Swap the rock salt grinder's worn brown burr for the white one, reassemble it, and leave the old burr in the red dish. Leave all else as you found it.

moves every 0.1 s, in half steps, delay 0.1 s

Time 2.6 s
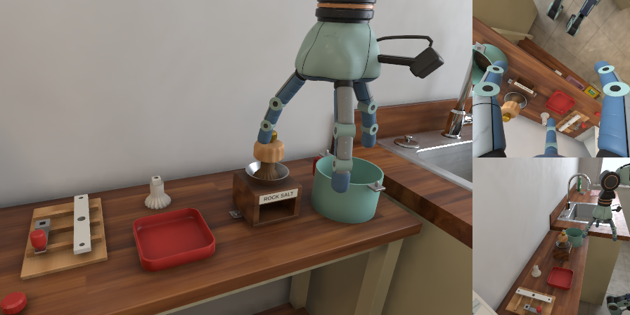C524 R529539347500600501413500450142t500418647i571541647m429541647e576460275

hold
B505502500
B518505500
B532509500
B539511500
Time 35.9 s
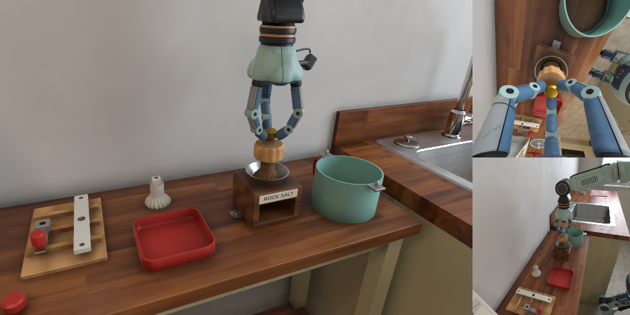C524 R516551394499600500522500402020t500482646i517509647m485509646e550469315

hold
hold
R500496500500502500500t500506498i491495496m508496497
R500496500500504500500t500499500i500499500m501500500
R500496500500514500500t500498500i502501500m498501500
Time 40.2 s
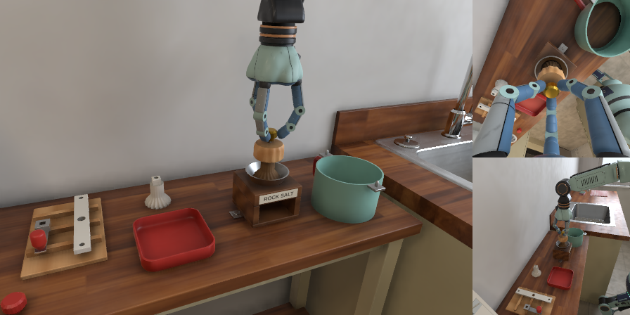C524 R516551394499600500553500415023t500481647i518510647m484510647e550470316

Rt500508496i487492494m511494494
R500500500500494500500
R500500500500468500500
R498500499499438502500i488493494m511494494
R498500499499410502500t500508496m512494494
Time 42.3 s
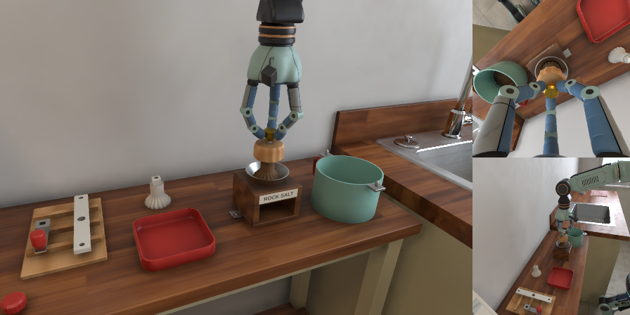C524 R517551394500600501411500546019t500482646i515509646m484509646e550469315

R500498500500382500500
R500498500500380500500
R500498500499384502500
R500500500499382502500
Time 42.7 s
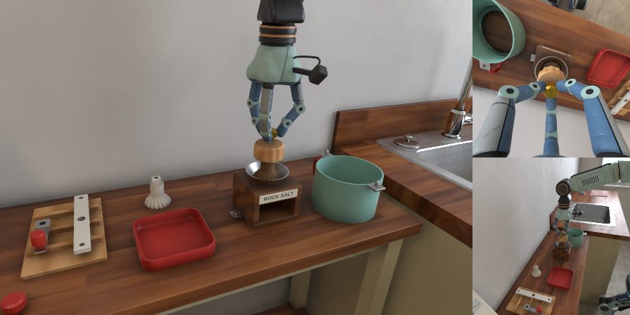C524 R517550394499600501414500449020t500482646i516508646m485509646e550469315

R500500500500382500500
R498500499500380500500
R498498499499384502500
R500498500499400502500
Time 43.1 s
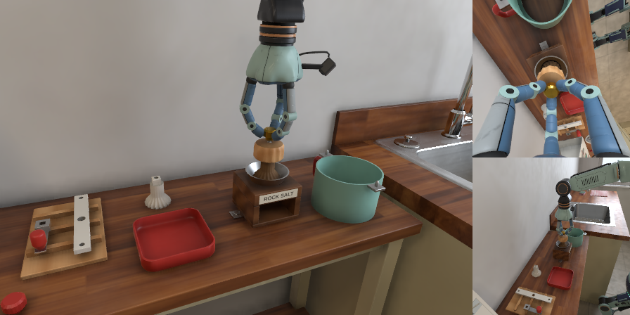C524 R516550394499600500475500403020t500482646i516508646m486509646e550469315

R500496500500422500500
R500498500500458500500
R500500500500486500500
Ri484492491m514492492
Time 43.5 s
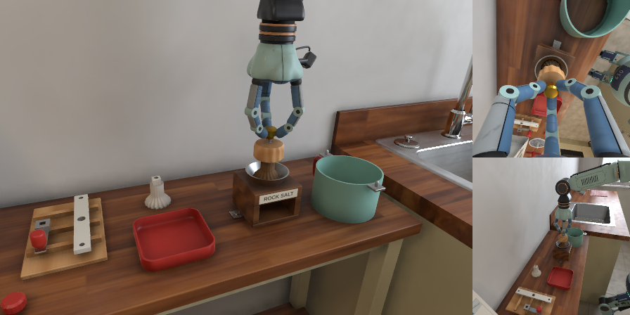C524 R516550394500600500522500402020t500482646i516508646m486509646e550469316

hold
R500498500
R500494500
R500488500
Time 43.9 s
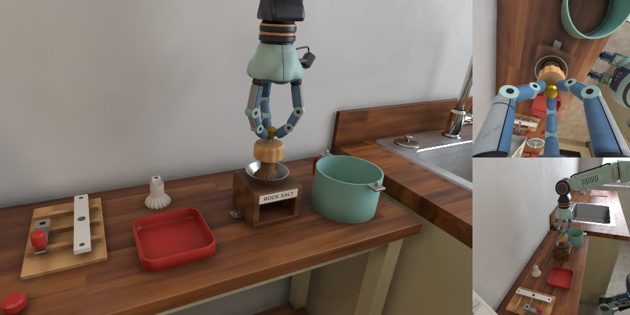C524 R516550394500600500522500402020t500482646i516508646m485509646e550469315

R500480500
R500470500
R499448497500512500500
R498432492500524500500
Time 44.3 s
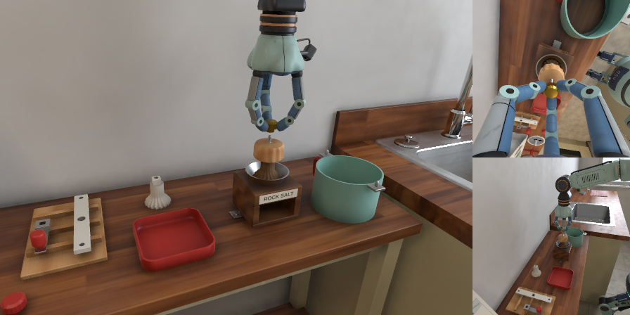C524 R516542393500600500518500402020t500482646i516508646m485509646e550469314

R493430477500532500500
R488442465500534500500
R484472453500534500500
R481506446500534500500
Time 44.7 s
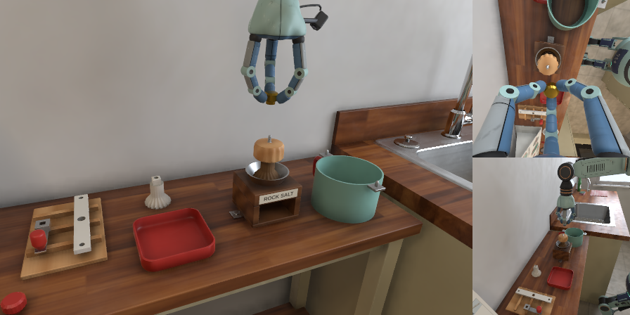C524 R514531386499600500493500400019t500482646i516508646m485509646e552466308

R483532450500536500500
R488548458498536499500
R488556465498538499500
R490558473500538500500
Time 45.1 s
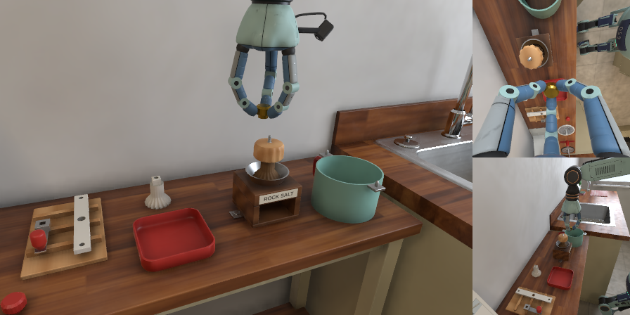C524 R511540377500600500466500406019t500482646i516508646m485509646e554464302

R492562474500538500500
R495562478500538500500
R494562483500538500500
R495564485500538500500
